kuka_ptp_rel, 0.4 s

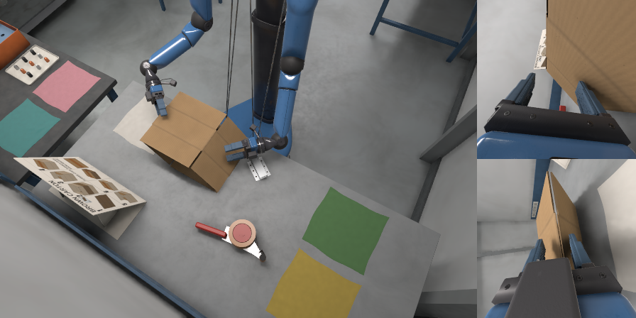R joints 21 -2 83 72 -69 -19, 527 -173 146, 60 72 -35, 1 -44 -90, 50. L joints 20 3 54 105 -68 -36, 523 165 109, 72 -69 0, 0 1 -100, 80. Torso joints 830. Base. Camera 950 548 1239, -34 -27 -90, -53 85 -5

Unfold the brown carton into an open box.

R: PTP_REL {A1 -2.79, A2 -2.20, A3 7.47, A4 -6.16, A5 1.93, A6 4.88}
R: GRIP(49.8)
L: PTP_REL {A1 -0.51, A2 -1.08, A3 2.70, A4 -0.30, A5 0.81, A6 1.57}
L: GRIP(80.3)
